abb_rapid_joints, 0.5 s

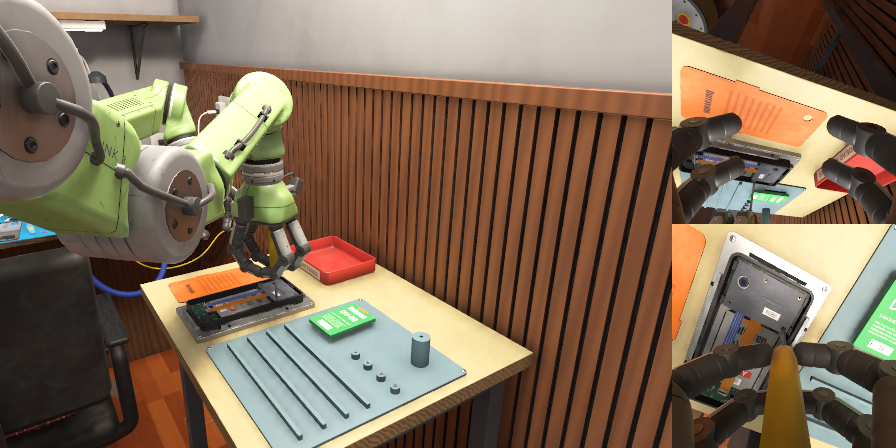R joints -38 21 22 62 131 133 -122, 483 113 892, 0 0 -100, 35 -94 0, 11, tips 19 -13 130, 18 13 131, -18 5 129, -18 -5 130. L joints 30 -3 60 40 158 130 -60, 505 324 896, 9 -41 -91, 98 22 0, 60, tips 18 38 139, 18 -38 139, -18 -38 138, -18 38 138. Torso joints 768. Base. Camera 116 -478 1218, 61 72 -34, 76 -65 0
T_ROB_R: MoveAbsJ [-37.8,21.1,22.1,61.9,131.0,132.6,-121.6], vmax, fine, tool0;
T_ROB_R: g_MoveTo 10.7;
T_ROB_R: Set_thumb [18.5,-13.2,130.4];
T_ROB_R: Set_index [18.4,13.5,130.5];
T_ROB_R: Set_middle [-18.4,5.4,129.3];
T_ROB_R: Set_ring [-18.4,-5.3,129.7];
T_ROB_L: MoveAbsJ [29.8,-2.7,59.9,39.6,157.7,129.7,-59.9], vmax, fine, tool0;
T_ROB_L: g_MoveTo 59.8;
T_ROB_L: Set_thumb [18.4,37.7,138.8];
T_ROB_L: Set_index [18.4,-38.0,138.5];
T_ROB_L: Set_middle [-18.4,-38.0,138.4];
T_ROB_L: Set_ring [-18.4,38.0,138.4];
Set_torso [767.8];
Set_base [0.0,0.0,0.0];

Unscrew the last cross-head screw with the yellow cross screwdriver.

T_ROB_R: MoveAbsJ [-36.4,19.5,27.2,57.2,132.6,130.7,-162.6], vmax, fine, tool0;
T_ROB_R: g_MoveTo 0.0;
T_ROB_R: Set_thumb [18.5,-4.7,125.4];
T_ROB_R: Set_index [18.4,0.9,124.0];
T_ROB_R: Set_middle [-18.4,-5.4,123.1];
T_ROB_R: Set_ring [-18.4,6.2,122.7];
T_ROB_L: g_MoveTo 59.6;
T_ROB_L: Set_thumb [18.4,37.7,138.9];
T_ROB_L: Set_index [18.4,-37.9,138.6];
T_ROB_L: Set_middle [-18.4,-37.9,138.5];
T_ROB_L: Set_ring [-18.4,38.0,138.5];
Set_base [0.1,0.0,0.0];
